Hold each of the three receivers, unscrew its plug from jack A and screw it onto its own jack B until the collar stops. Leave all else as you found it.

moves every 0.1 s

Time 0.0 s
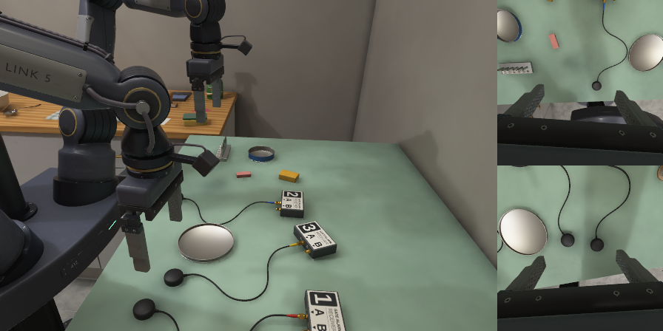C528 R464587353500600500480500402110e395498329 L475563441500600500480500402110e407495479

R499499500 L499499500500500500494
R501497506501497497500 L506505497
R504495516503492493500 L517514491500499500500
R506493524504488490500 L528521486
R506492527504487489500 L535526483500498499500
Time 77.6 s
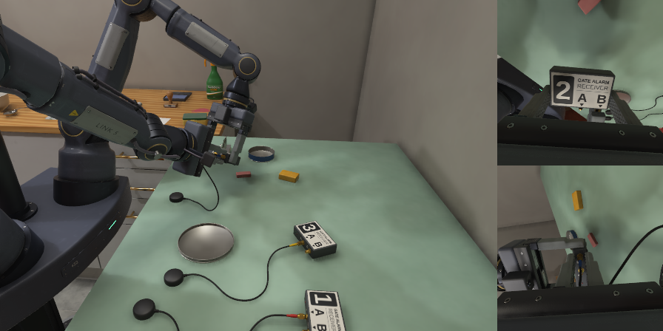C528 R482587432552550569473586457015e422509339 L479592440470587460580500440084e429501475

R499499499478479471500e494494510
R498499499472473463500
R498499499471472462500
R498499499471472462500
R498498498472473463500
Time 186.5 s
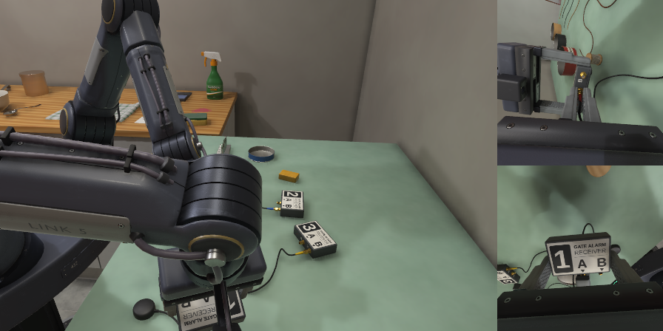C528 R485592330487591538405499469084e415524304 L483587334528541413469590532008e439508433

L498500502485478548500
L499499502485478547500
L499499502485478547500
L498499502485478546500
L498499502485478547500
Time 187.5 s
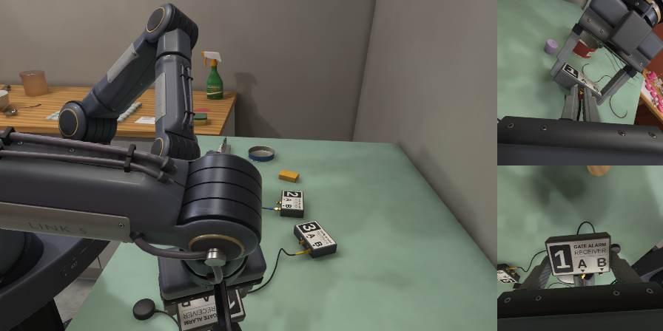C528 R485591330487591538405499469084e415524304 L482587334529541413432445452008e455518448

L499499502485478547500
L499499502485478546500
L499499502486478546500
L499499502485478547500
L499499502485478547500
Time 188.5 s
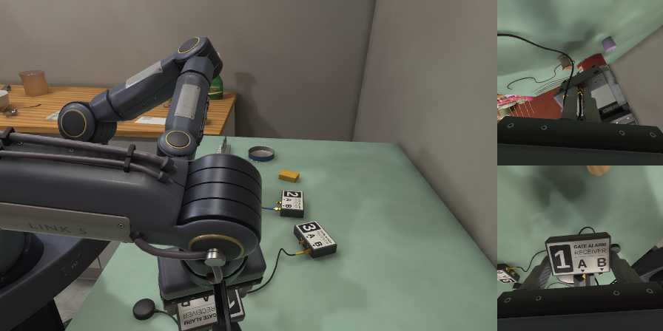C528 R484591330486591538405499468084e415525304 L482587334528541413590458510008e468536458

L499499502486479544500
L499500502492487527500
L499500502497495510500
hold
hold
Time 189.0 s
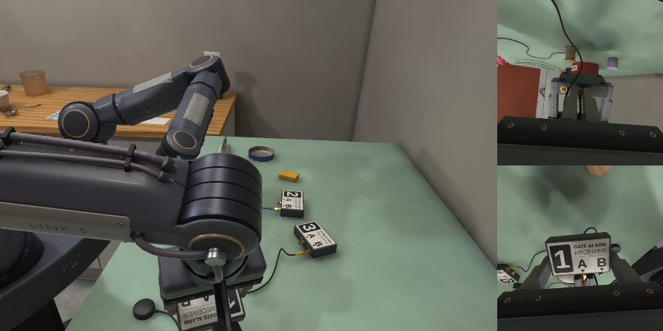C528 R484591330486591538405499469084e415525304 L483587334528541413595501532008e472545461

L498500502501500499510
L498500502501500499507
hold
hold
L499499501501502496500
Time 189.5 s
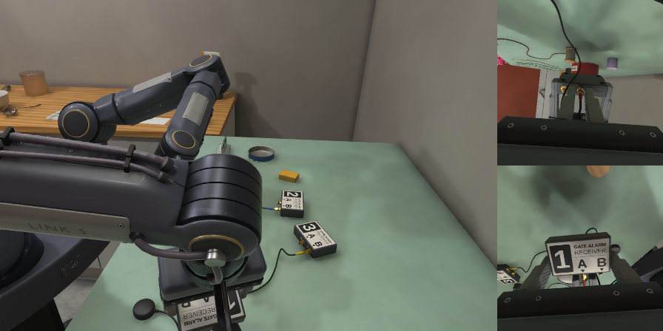C528 R485591329487591538405499469084e415525304 L482587334529541414595501532015e472545461

L499500501506510480500
L500500501512518462500
L499499500515521454500
L499499500515522452500
L499500501515522453500
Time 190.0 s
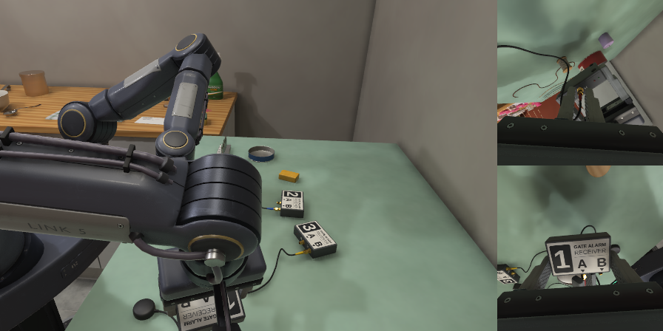C528 R485591329487591538405499469084e415525304 L482587334529541414574433493015e466533457

L500500502515522453500
L499499501515523453500
L499499501515523452500
L499499501515522452500
L499500501514521454500
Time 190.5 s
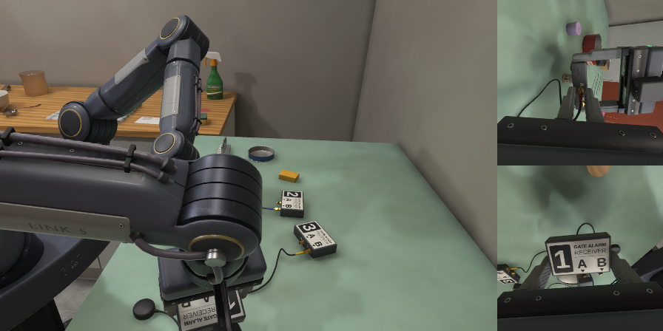C528 R485591329487591538405499469084e415525304 L482587334529541413488412454015e460523452

L499499500515522453500
L500500501515522454500
L499499501515522453500
L500499501515522453500
L499499500514522454500
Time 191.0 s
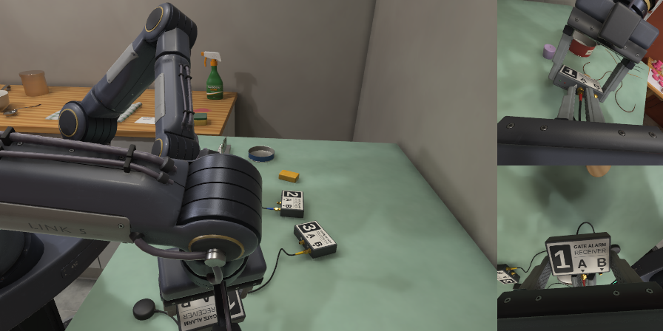C528 R485591329487591538405499469084e415525304 L483587334528541413413473459015e454517447

L499499501514521454500
L499499501515521454500
L499499501515522453500
L500499501515522453500
L500499501515522453500
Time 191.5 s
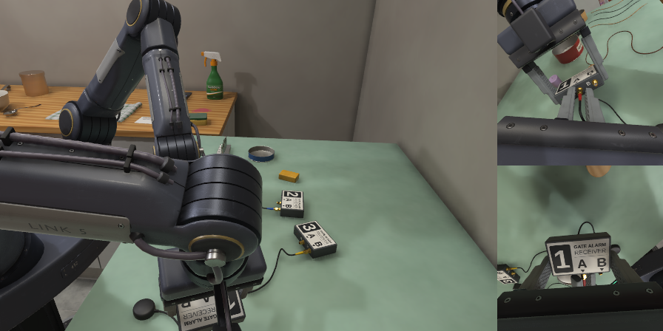C528 R485592329487591538405499469084e415525304 L483587334528541413419559502015e447512441

L499499501514522453500
L499500501514522454500
L499499501515522453500
L499499501515521453500
L499499501515522453500
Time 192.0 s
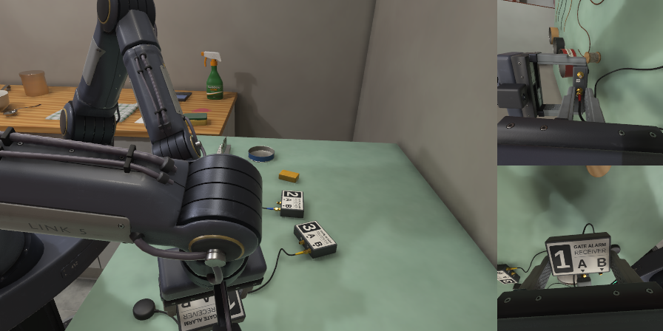C528 R485592329487591538405499469084e415525304 L482587334528541413491591540015e436507431

L499499501514521457500
L500499501508513473500
L500499501502504490500
hold
hold
hold
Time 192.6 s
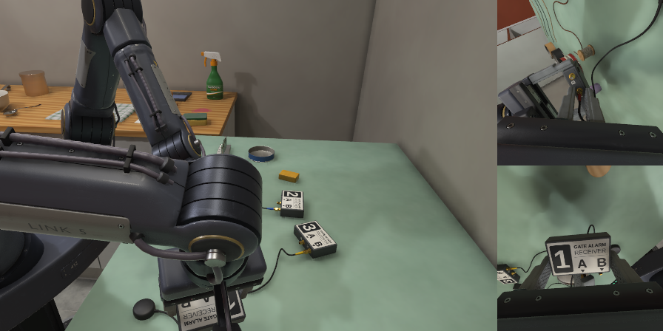C528 R485592329487591538405499469084e415525304 L483587334528541413536579549015e432506426

L499499501500500500485
hold
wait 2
L499500502
hold
hold
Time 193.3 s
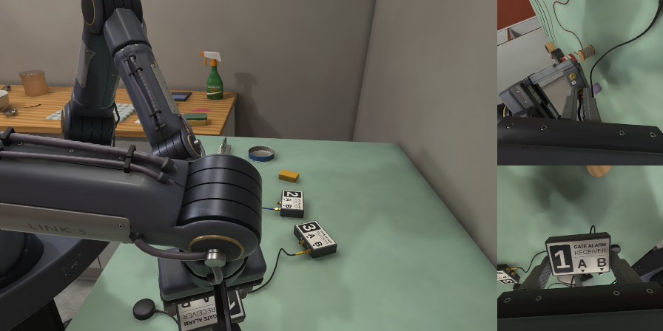C528 R485592330487591538405499469084e415525304 L483587334528541413536579549008e432506426

hold
L499500502494491520500
L499499502488481539500
L499499502486478546500
L499499502485478547500
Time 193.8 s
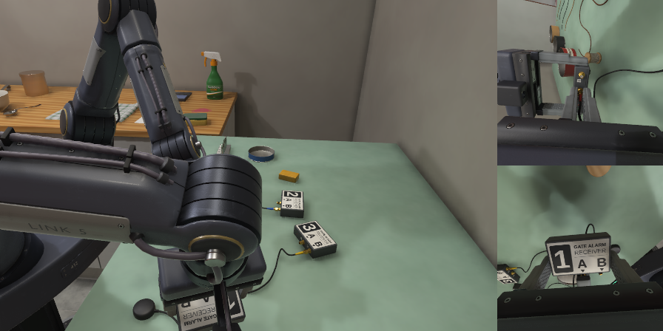C528 R485592330487591538405499469084e415525304 L483587334528541413487591539008e437507431

L499499502485478547500
L499499502485478546500
L499499502485478547500
L499499502485478547500
L499499502485478547500
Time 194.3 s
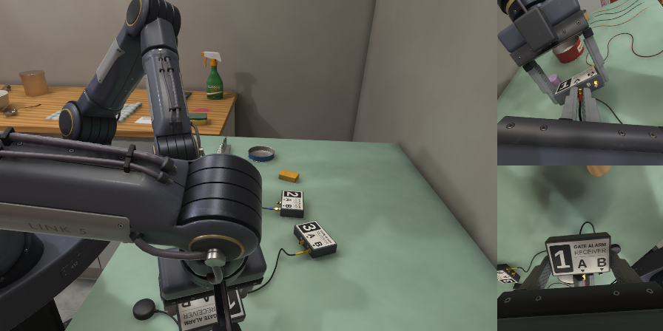C528 R485591330487591538405499469084e415525304 L483587334529541413409541489008e447512441

L499499502485478547500
L499499502485478547500
L499499502485478546500
L499499502485478546500
L499499502485478547500
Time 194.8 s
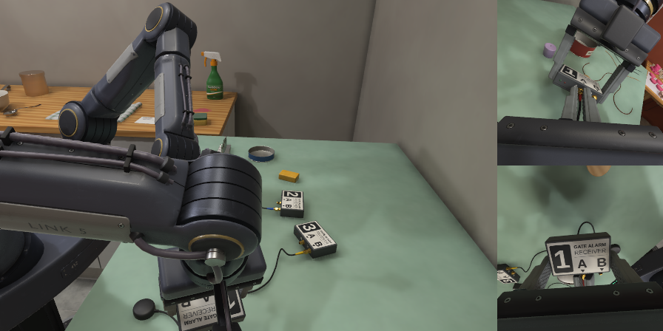C528 R485591330487591538405499469084e415525304 L482587334529541413420461455008e454517447

L499499502485478547500
L499498502485478547500
L499499502485478547500
L499499502485478547500
L499499503485477548500
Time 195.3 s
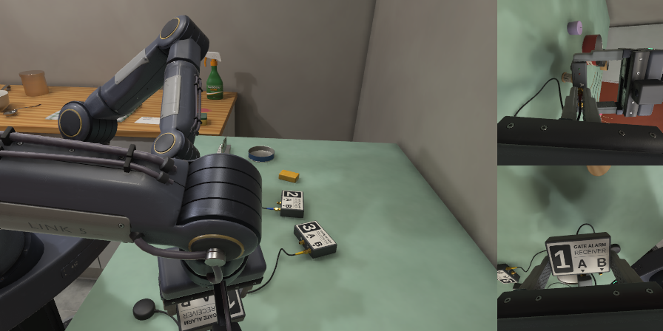C528 R485591330486591538405499469084e415525304 L482587334528541413511409460008e460523452

L499499502485478547500
L499499502485478547500
L499499502485477547500
L499499502485478547500
L499500502486478546500
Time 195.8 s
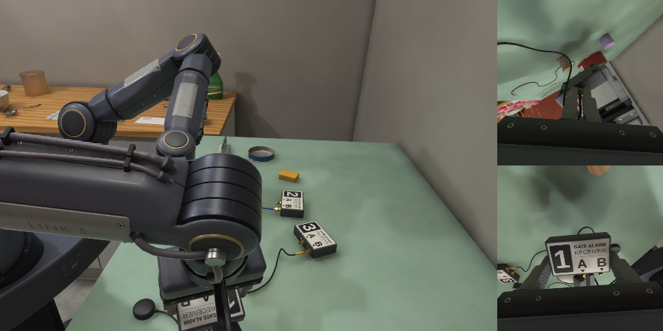C528 R484591330486591539405499469084e415525304 L482587334528541413587450505008e466533457

L499500502485478547500e516531511
L499499502486480543500
L499500502492487528500
hold
hold
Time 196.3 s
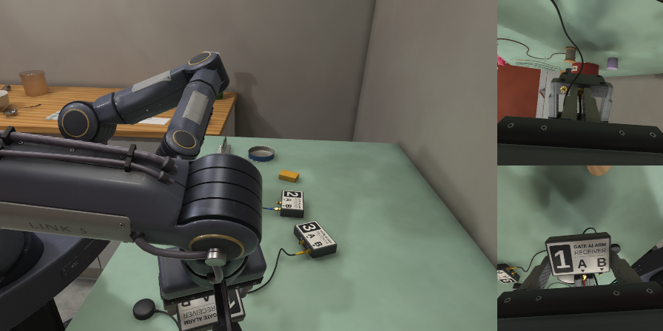C528 R484591330486591539405499469084e415524304 L482587334528541413595501531008e471544461

L499499502500500499500
hold
hold
L499500502500500499510
L499500502500500499507
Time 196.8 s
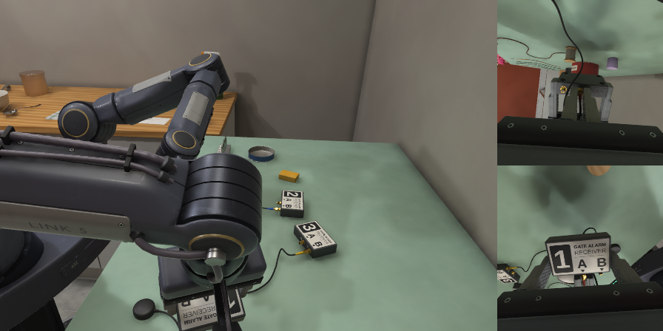C528 R485591330486591538405499469084e415524304 L482587334528541413595502532008e471544461

hold
hold
hold
hold
L499499501502502496500
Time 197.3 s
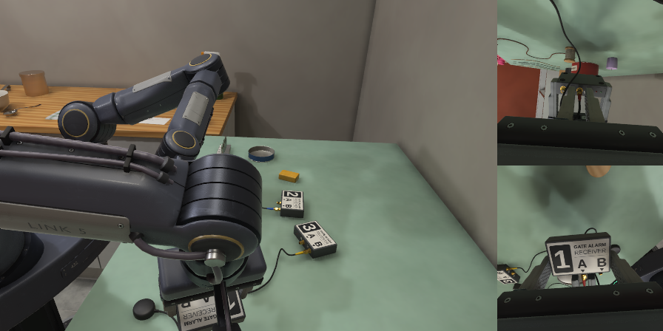C528 R485591329487591538405499469084e415524304 L482587334529541413595501532015e471545461

L499499501507510480500
L498499500511518463500
L499499500514521455500
L499500501515522452500
L499499501515522452500
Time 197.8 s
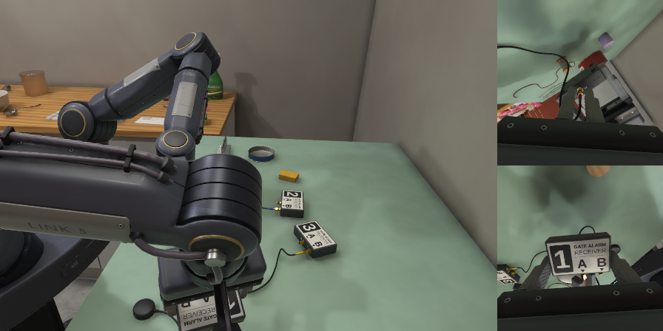C528 R485591329487591538405499469084e415524304 L482587334529541413574433493015e466532457

L499500501515522453500
L499499501515522453500
L500499501515522453500
L499499501514522454500
L499500501514522454500
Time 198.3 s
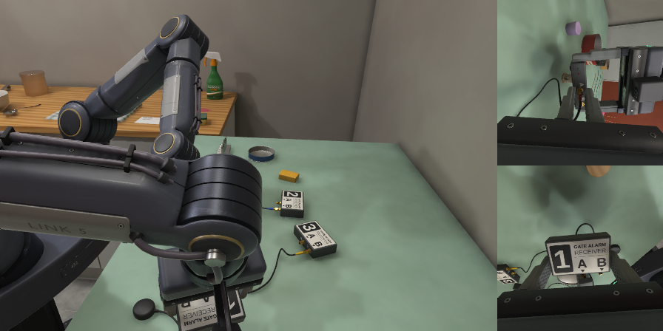C528 R485591329487591538405499469084e415524304 L482587334529541413488412455015e460523452

L499500501515522453500
L499499501515522453500
L499499501515522453500
L500499501515522453500
L500499500514521454500
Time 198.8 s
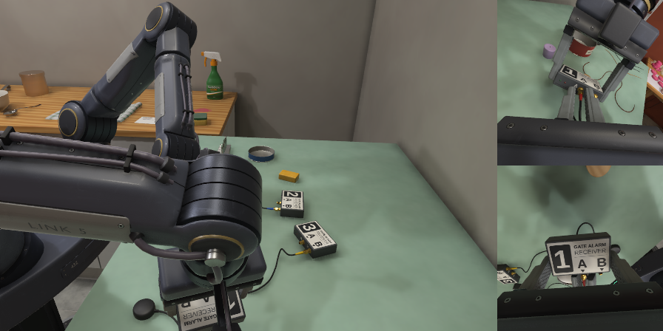C528 R485591329487591538405499469084e415524304 L483587334528541413413473459015e454517447

L500499500514522453500
L499500501515522453500
L499499501515521454500
L499499501515522453500
L499499501515522453500
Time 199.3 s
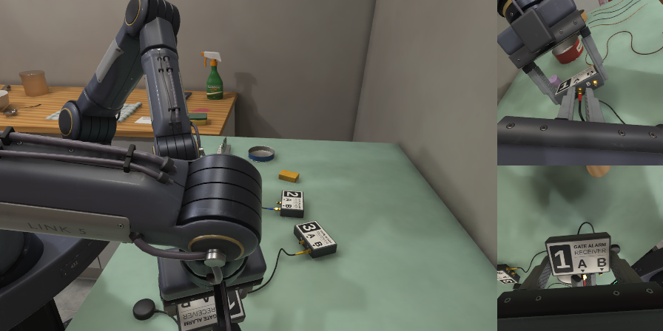C528 R485591329487591538405499469084e415524304 L482587334528541413414551496015e446511440

L499499501514522453500e485492486
L499499501514522454500
L500500502515521454500
L499499501515522452500
L498499501515522452500
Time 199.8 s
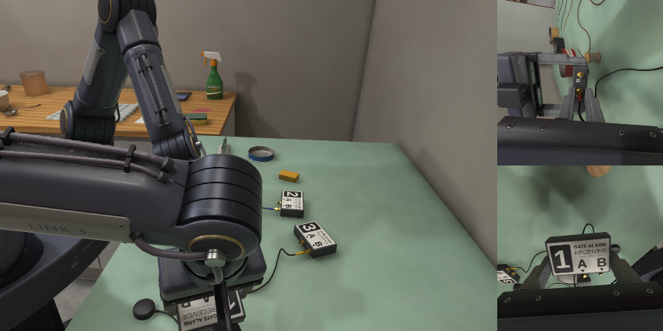C528 R485591329487591538405499469084e415524304 L482587334528541413500590543015e437507431

L499499501514521456500
L500499501509513472500
hold
hold
hold
L498499501499500500485
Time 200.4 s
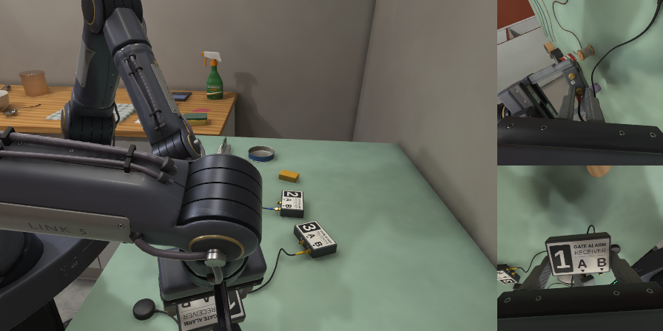C528 R485591329487591538405499469084e415524304 L483587334528541414536579550015e432506426

hold
L499499501
hold
hold
hold
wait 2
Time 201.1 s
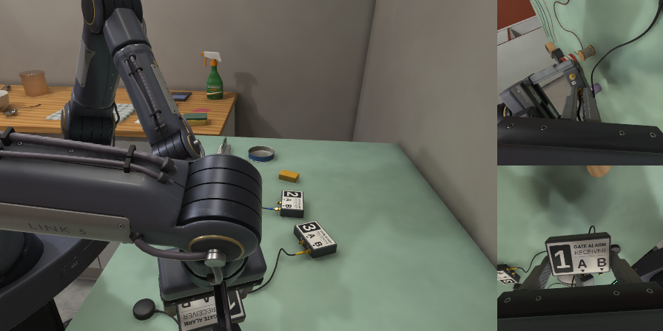C528 R485592329487591538405499469084e415524304 L482587334528541413536579549008e432506426

L499499502494491520500
L499499502488482539500
L500499502486478546500
L500499501485478547500
L499499501485477547500
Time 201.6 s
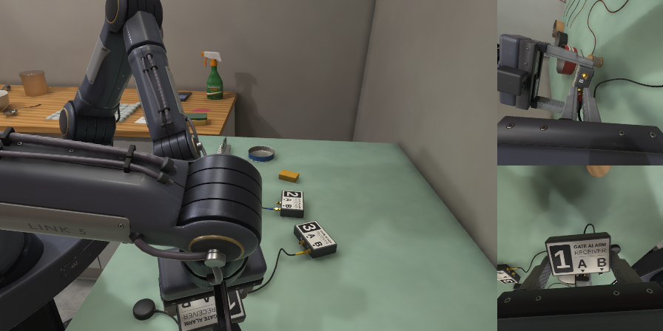C528 R485592329487591538405499469084e415524304 L482587334528541413468589532008e439508434

L499498502485478546500
L499498502485478547500
L500499502485478547500
L500499502485478547500
L500499502485478546500
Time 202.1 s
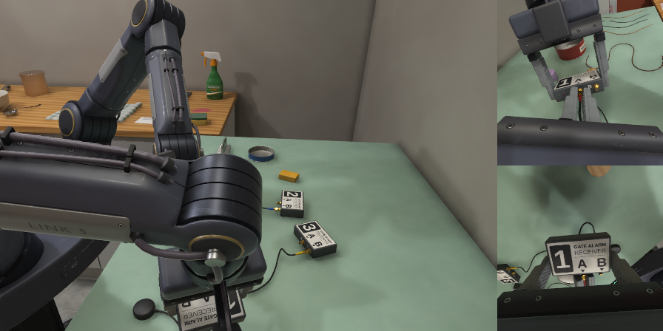C528 R485591330487591538405499469084e415524304 L482587334528541413406532484008e449513443

L500498502485478546500
L500498502485478547500
L500499502485478547500
L500499502485478546500
L500499502485477547500
